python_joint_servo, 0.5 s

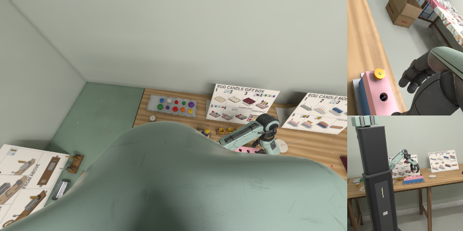R joints 77 20 95 -38 -104 67, 85 -554 952, 0 0 -100, -93 -38 0, 48, tips 19 23 149, 31 90 150, 8 90 150, -13 48 80. Torso joints 725. Base. Camera 90 -15 1684, 43 -10 -90, -23 -97 0
arm.servo_j([1.347, 0.352, 1.657, -0.657, -1.820, 1.178])
arm.gripper.move(0.048)
arm.move_thumb(0.019, 0.023, 0.149)
arm.move_index(0.031, 0.090, 0.150)
arm.move_middle(0.008, 0.090, 0.150)
arm.move_ring(-0.013, 0.048, 0.080)
torso.move(0.725)
base.move(0.000, 0.000, 0.000)

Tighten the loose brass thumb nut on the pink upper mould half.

arm.servo_j([1.348, 0.196, 1.896, -0.547, -1.708, 0.852])
arm.gripper.move(0.047)
arm.move_ring(-0.013, 0.049, 0.080)
